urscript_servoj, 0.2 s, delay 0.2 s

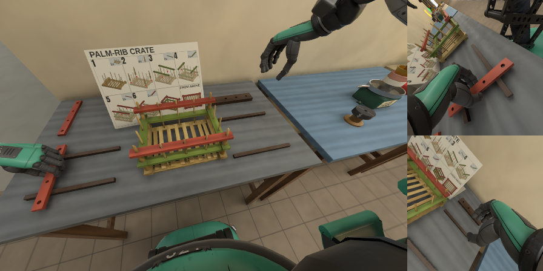R joints 87 81 -58 110 90 -74 10, 490 -330 266, 0 1 -100, 94 33 0, 40, tips 15 19 124, 21 74 125, 4 75 126, -13 75 122, -27 76 110. L joints 80 79 -89 82 127 -77 -102, 424 416 25, 2 0 -100, 7 100 1, 20, tips 16 -30 124, 21 -66 125, 4 -64 125, -13 -62 122, -28 -63 109. Torso joints 241. Base. Head -14 44. Camera 134 -19 466, 60 -17 -78, -23 -97 3
servoj([1.5194, 1.4217, -1.0158, 1.9272, 1.5753, -1.2942, 0.1744]) # right
rq_move(148) # right
set_thumb([0.015, 0.019, 0.124]) # right
set_index([0.021, 0.074, 0.125]) # right
set_middle([0.004, 0.075, 0.126]) # right
set_ring([-0.013, 0.075, 0.122]) # right
set_little([-0.027, 0.076, 0.110]) # right
servoj([1.3968, 1.3865, -1.5553, 1.4299, 2.2161, -1.3367, -1.7748]) # left
rq_move(201) # left
set_thumb([0.016, -0.030, 0.124]) # left
set_index([0.021, -0.066, 0.125]) # left
set_middle([0.004, -0.064, 0.125]) # left
set_ring([-0.013, -0.062, 0.122]) # left
set_little([-0.028, -0.063, 0.109]) # left
set_torso([0.241])
set_base([0.000, 0.000, 0.0000])
set_head([-0.2366, 0.7724])

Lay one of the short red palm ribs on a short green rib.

rq_move(149) # right
set_index([0.021, 0.073, 0.125]) # right
set_little([-0.027, 0.077, 0.110]) # right
servoj([1.4008, 1.3906, -1.5523, 1.4397, 2.2138, -1.3392, -1.7657]) # left
rq_move(241) # left
set_thumb([0.018, -0.056, 0.114]) # left
set_index([0.020, -0.050, 0.120]) # left
set_middle([0.004, -0.056, 0.122]) # left
set_ring([-0.013, -0.057, 0.120]) # left
set_little([-0.028, -0.062, 0.109]) # left
